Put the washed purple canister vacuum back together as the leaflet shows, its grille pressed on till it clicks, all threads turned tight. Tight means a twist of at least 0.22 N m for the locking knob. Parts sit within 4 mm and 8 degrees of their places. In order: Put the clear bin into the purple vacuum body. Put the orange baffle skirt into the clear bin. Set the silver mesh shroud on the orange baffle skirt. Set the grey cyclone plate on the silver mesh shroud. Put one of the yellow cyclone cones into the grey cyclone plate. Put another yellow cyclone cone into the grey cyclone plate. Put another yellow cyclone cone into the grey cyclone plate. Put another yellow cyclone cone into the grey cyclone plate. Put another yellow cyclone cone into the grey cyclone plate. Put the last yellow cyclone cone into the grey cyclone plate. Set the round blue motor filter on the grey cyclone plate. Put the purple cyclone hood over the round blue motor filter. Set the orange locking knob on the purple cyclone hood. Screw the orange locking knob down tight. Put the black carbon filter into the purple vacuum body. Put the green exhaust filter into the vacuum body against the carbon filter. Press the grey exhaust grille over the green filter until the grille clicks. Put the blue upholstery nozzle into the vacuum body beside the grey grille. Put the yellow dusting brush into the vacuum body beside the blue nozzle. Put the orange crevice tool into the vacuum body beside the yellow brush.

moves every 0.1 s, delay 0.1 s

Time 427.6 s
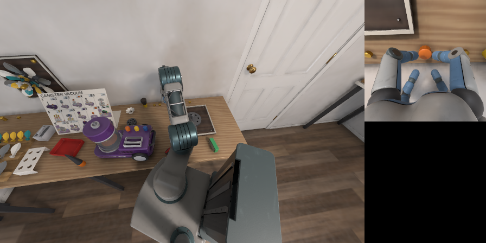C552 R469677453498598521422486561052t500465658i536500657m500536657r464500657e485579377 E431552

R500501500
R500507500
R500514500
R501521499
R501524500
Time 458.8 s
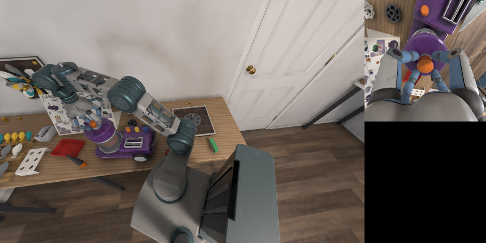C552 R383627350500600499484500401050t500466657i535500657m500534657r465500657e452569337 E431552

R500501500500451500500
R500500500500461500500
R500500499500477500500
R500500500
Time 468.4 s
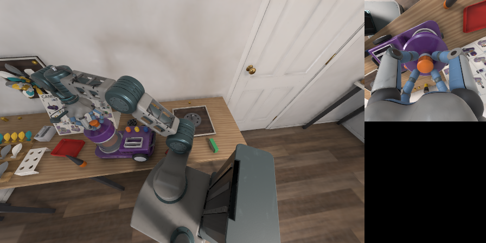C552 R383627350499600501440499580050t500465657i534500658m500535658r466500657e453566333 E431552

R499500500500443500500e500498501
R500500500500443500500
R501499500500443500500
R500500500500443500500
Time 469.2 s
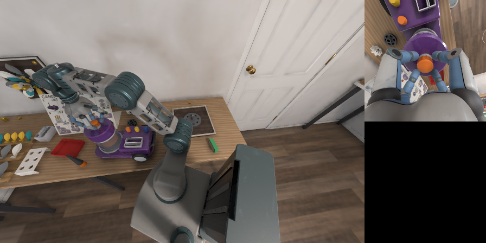C552 R383627350499600500426499433050t500465657i535500658m500535658r466500657e454564334 E431552

R500500500500443500500
R500500500500443501500
R500500500500445500500
R500499500500452500500
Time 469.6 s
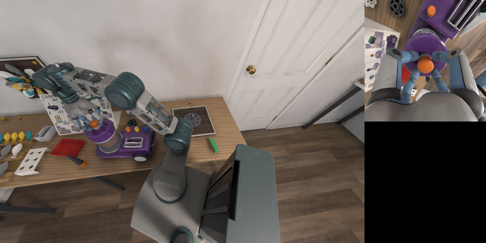C552 R383627350500600499500499400050t500465657i535500658m500535658r466500657e453565335 E431552

R499499499500463500500
R500500499500479500500
Re498516507
R500500501500499500500
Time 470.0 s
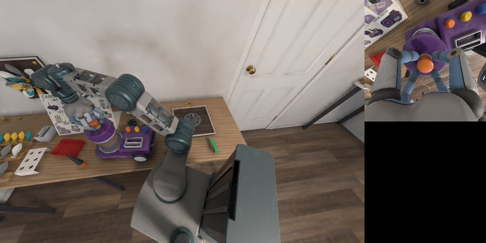C552 R383627350500600499543499410050t500465657i535500658m500535658r466500657e453566335 E431552

Re498514507
R500500500
hold
Rt500504501i495500500m500494500r504500500
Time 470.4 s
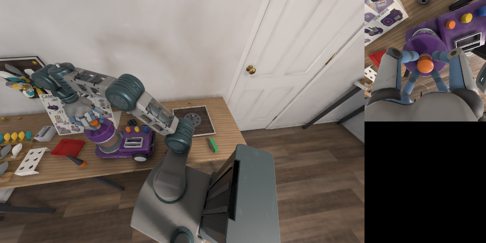C552 R383627350500600499544499410050t500465657i535500658m500535658r466500657e453566335 E431552

R500500500501500501500
R500500500501501501500t500504500i495500500r504500500
R501500499501508500500t500506500i495500500m500494500r504500500e500494497
R500500500500517500500t500506500i495500500m500494500r504500500
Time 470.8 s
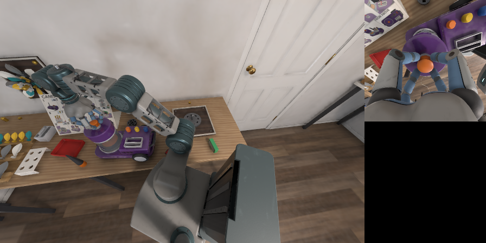C552 R383627350500600500539500408039t500471658i529500658m500528658r470500657e453565334 E431552

R499500500500526500500t500505500i495500500m500494500r504500500
R500499500500531500500t500500499i499500500m500499500r504500501
R500500500500534500500t500505498i494500498m500493497r504500498
R500500500500534500500t500513494i483500492m500482491r516500492e499503498
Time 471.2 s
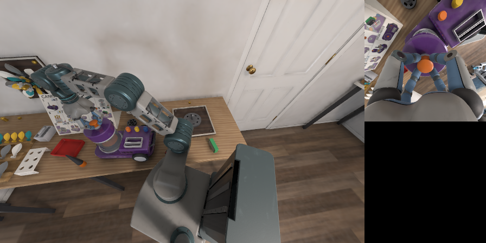C552 R383627350500600500498500400035t500473658i527500658m500527658r473500658e454564334 E431552

R500500500500534500500t500520491i472500486m500471485r525500486
R500499500500534500500t500521490i470500483m500468482r528500484
R500499500500534500500m500469483
R500499500500535500500e498508498
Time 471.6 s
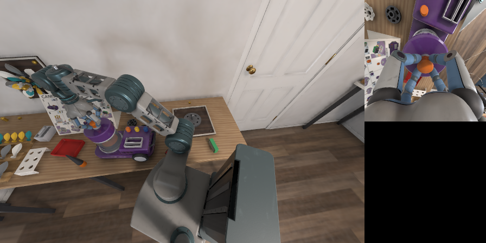C552 R383627350500600500450500413031t500475657i525500657m500525658r475500656e453566333 E431552

R500499500500535500500r527500485
R500499500500534500500
R500499500500534500500
R500499500500533500500
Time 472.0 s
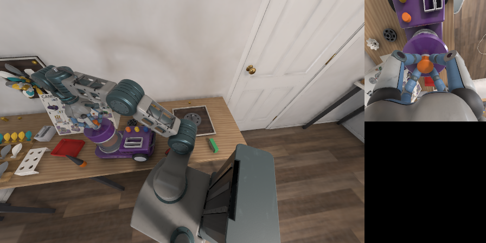C552 R383628350500600500415500448031t500475657i525500657m500525658r475500657e452571333 E431552

R500499500501525500500
R500499500501517500500
R500499500500513500500
R500499500500513500500
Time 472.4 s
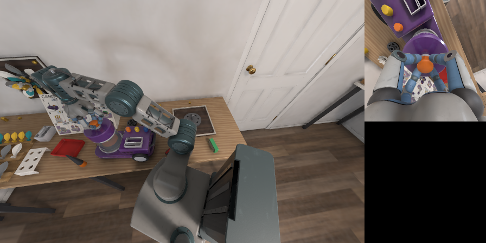C552 R383628350500600500404500473031t500475657i525500657m500525658r475500657e452571332 E431552

R500499500500513500500e495500496
R500499500500516500500
R500499500501524500500
R500499500501533500500
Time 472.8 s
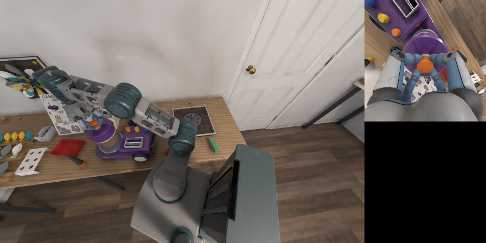C552 R383628350500600500400500492032t500475657i525500657m500525658r475500657e450571330 E431552

R500499500500538500500
R500499500500540500500
R500500501500540500500
R501500500500539500500i473500485m500470483r530500483
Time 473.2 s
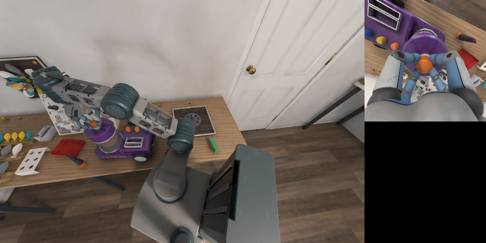C552 R383628350500600500409500541031t500474657i524500657m500525658r474500657e448572330 E431552

R500499500500538499500
R500499500500537499500
R500499500500537500500
R501499500501538500500
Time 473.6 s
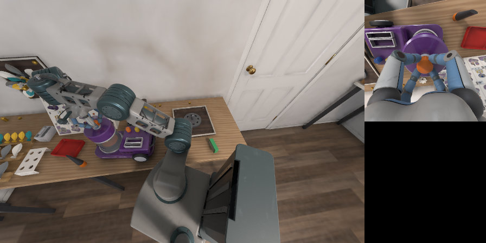C552 R383628350500600500439500579032t500474657i524500657m500525658r472500657e445572329 E431552

R501499501500539499500
R503499499500538499500i476500487m499472484r531500484
R501499499500538500500i474499486m499471483
R501499500500537500500e497498500
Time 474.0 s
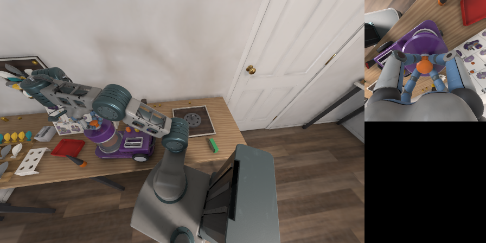C552 R383628350500600500486500599031t500475657i524500657m500524658r474500656e442572328 E431552

R501499500500537500500
R501499500500538500500i473499485m499469482e499498500
R501499500500539499500e500499500
R503500500499538499500t500519491i475499486m499468482r532499483
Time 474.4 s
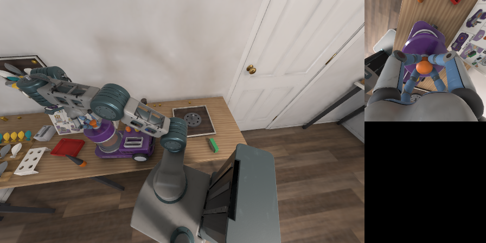C552 R383627350500600500535500594032t500475657i523500656m500526658r472500657e442571328 E431552

R502499499500538500500m498467482r532499483e500500500
R501499500500537500500m498468482
R501499499500537500500m498469483e502500499
R500499500500538500500i472500485m498469483r528500485
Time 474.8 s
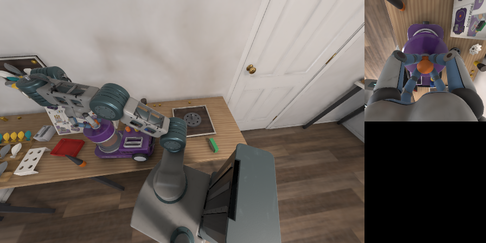C552 R383627350500600500575500566032t500475657i525500657m500526658r474500657e441571328 E431552

R501500500500539500500m498468482r529500484e501500500
R502500501500538500500i471500484m498465481
R502500499500532500500t500518491m498465479r530500483e500502499
R500500500500526500500m498468481r528500484
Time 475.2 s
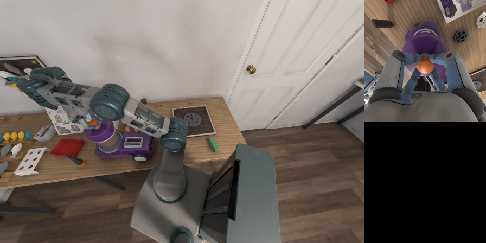C552 R383627350500600500597500524030t500476657i525500657m500525658r475500657e441571328 E431552

R500499500500516500500m498468481e500501500
R500499500m498469482
Rm498469482
Rm498469482
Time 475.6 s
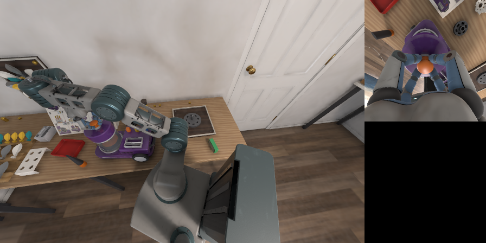C552 R383628350500600500599500513031t500476657i525500657m500525658r475500657e441572328 E431552

Rt500514494i479500489m498476488r522500489
Rt500505498i492500497m499491497r508500497
Rt500499500i501500500m500501500r499500500
Rt500497500i503500500m500503500r497500500
Rt500495500i505500500m500505500r495500500
Rt500490500i510500500m500510499r490500500
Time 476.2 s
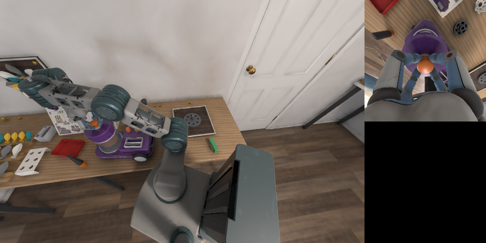C552 R383628350500600500599500511036t500473657i527500658m500528658r472500657e441572328 E431552

Ri509500500
Rt500495500i506500500m500505499r495500500
Ri502500500r499500500
hold
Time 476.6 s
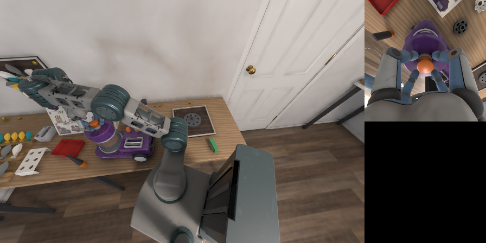C552 R383628350500600500600500510053t500464657i536500658m500536657r463500657e441572328 E431552

hold
R500495500
R500489500
R500482500
R500478500
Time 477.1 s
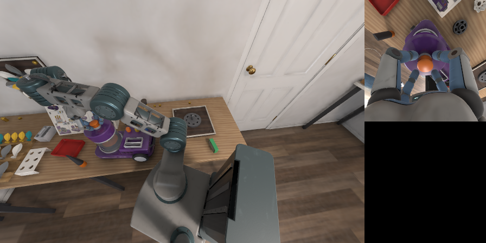C552 R383625350500600500600500510053t500464657i536500658m500536657r464500657e441568328 E431552

R500480500
R500487499
R500494499
R500498500
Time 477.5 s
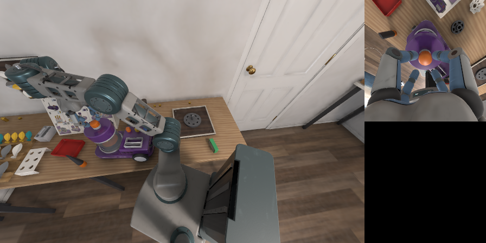C552 R383618350500600500600500510053t500464657i536500658m500536657r464500657e442562328 E431552

hold
hold
hold
B500500507
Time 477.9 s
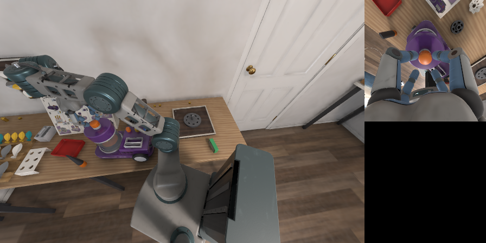C552 R383618350500600500600500510053t500464657i536500658m500536657r464500657e442561328 E431552

B500500518
B500500533
R499500498 B500500545
B500500555
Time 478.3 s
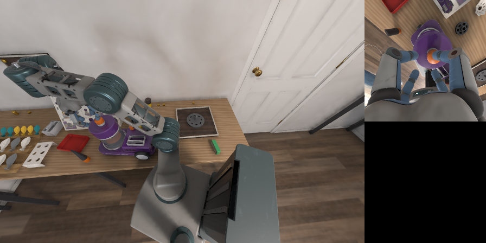C552 R383618350500600500600500510053t500464657i536500658m500536657r464500657e442562328 E431552

B500500563
B500500569
R500500499 B500500573
B500500575
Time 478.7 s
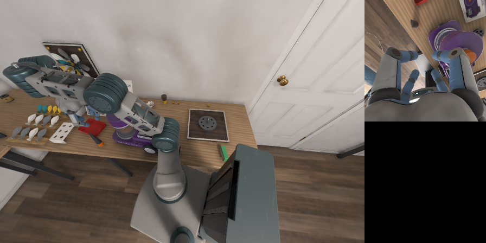C552 R383618350500600500600500510053t500464657i536500658m500536657r464500657e442562328 E431552

B500500575
B500500572
B500500567
B500500559
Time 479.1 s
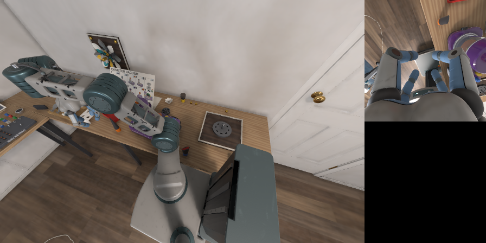C552 R383618350500600500600500510053t500464657i536500658m500536657r464500657e442561328 E431552

B500500550
B500500538
R500500501 B500500526
B500500513
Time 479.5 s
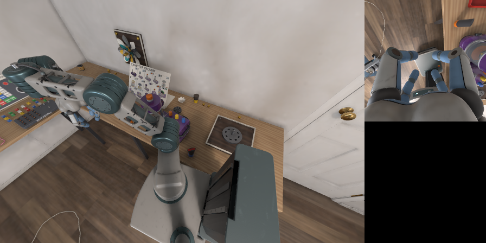C552 R383618350500600500600500510053t500464657i536500658m500536657r464500657e442561328 E431552

R501499502 B502500504
B508500501
B516500503
B524500505
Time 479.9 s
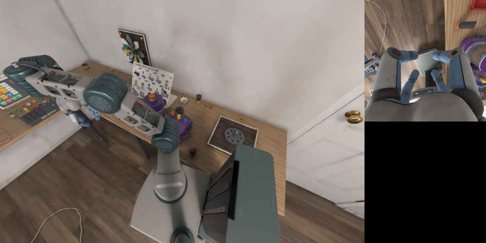C552 R383617350500600500600500510053t500464657i536500658m500536657r464500657e442561328 E431552

B532500508
B539500510
B545501512
R499501500 B551501513
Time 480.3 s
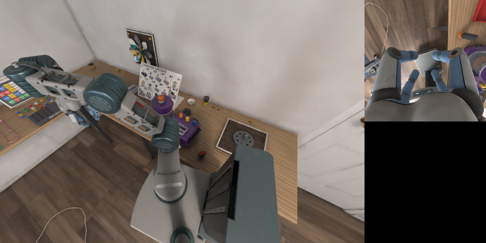C552 R383617350500600500600500510053t500464657i536500658m500536657r464500657e442561328 E431552

B556501513
B561501513
B565501515
B568501515
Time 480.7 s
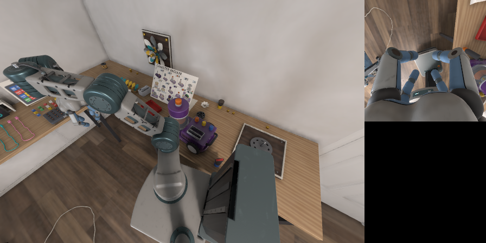C552 R383618350500600500600500510053t500464657i536500658m500536657r464500657e442561328 E431552

B569501516
B570501517
B571501517
B570501516
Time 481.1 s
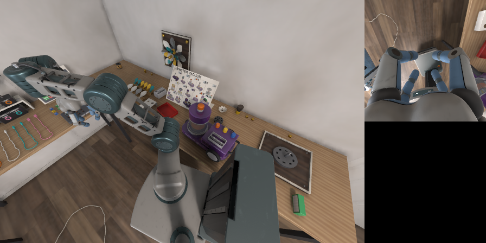C552 R383618350500600500600500510053t500464657i536500658m500536657r464500657e442561328 E431552

B568501516
B565501516
B562501515
B558501513
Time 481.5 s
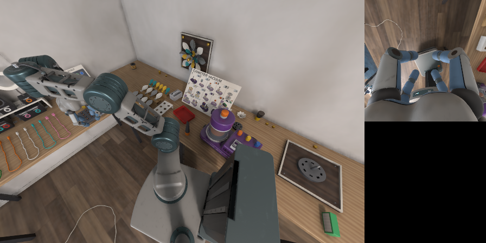C552 R383618350500600500600500510053t500464657i536500658m500536657r464500657e442561328 E431552

B553501512
B547501511
B540500509
B533500507
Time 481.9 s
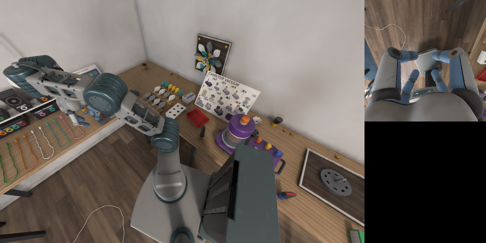C552 R383618350500600500600500510053t500464657i536500658m500536657r464500657e443561328 E431552

B526500506
B519500505
B511500503
B504500500
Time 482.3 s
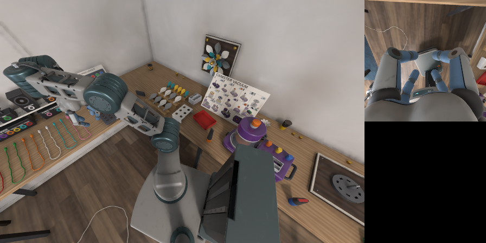C552 R383618350500600500600500510053t500464657i536500658m500536657r464500657e443561328 E431552

B504500493
B508500482
B514500470
R500501502 B519499459
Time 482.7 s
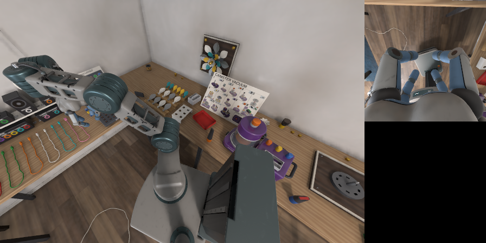C552 R383618350500600500599500510053t500464657i536500658m500536657r464500657e442561328 E431552

B523499450
B527499443
B531498437
R500500501 B534498429
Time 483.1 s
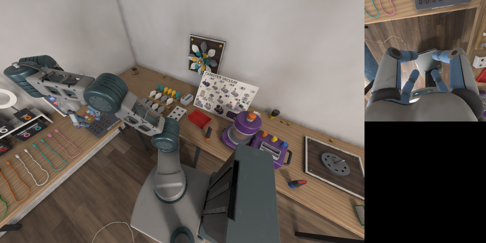C552 R383618350500600500599500510053t500464657i536500658m500536657r464500657e442562328 E431552

B536498425
B537497423
B538497420
B538497421
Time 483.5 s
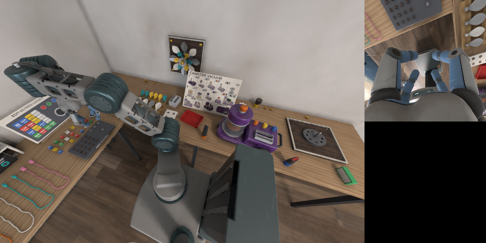C552 R383618351500600500600500510053t500464657i536500658m500536657r464500657e443561328 E431552

B537497424
B536497426
B534497430
B532498437
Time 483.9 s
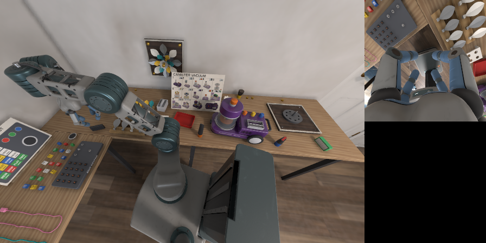C552 R383618351500600500600500510053t500464657i536500658m500536657r464500657e443561328 E431552

B528498444
B524498452
B520499460
R500499499 B515499471
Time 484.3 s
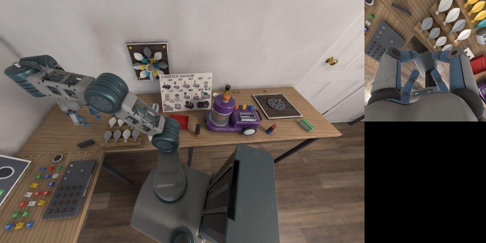C552 R383618351500600500600500510053t500464657i536500658m500536657r464500657e442562328 E431552

B510499480
B504499490
R500500499
hold
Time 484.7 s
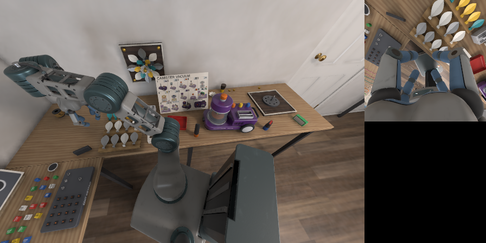C552 R383618350500600500600500510053t500464657i536500658m500536657r464500657e442561328 E431552

hold
hold
hold
hold
hold
